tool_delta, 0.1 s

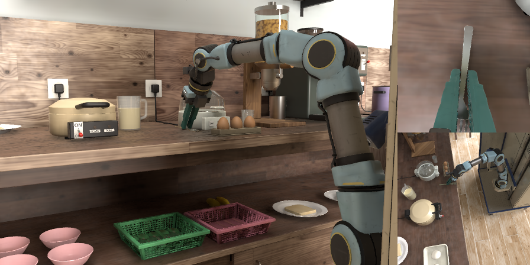R -38 110 1226, -27 82 51, 88 0 47, 10. Camera 534, 0 11 99, 100 0 0

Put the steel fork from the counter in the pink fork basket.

R470497470490504511490
